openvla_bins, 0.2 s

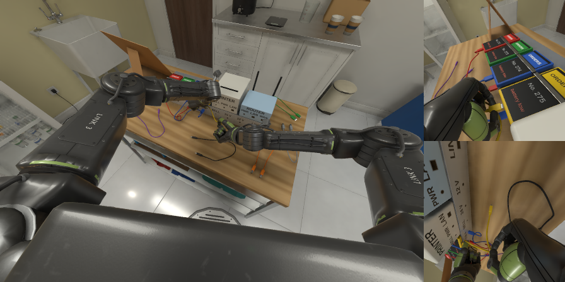R 23 -86 620, -61 -67 43, -1 55 84, 0, tips 18 38 108, 19 51 109, 7 45 63, -10 43 55, -22 42 51. L -58 -185 752, 17 25 95, 92 31 -24, 1, tips 15 -35 106, 19 -56 108, 6 -45 63, -10 -42 56, -22 -41 51. Base. Head 7 57. Camera 604, 0 -55 -84

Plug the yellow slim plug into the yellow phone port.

128 128 128 128 128 128 1 128 128 128 128 128 128 128 128 128 128 128 128 128 128 128 129 127 127 128 128 128 0 128 128 128 128 128 128 128 128 128 128 128 128 128 128 128 128 128 128 128 128
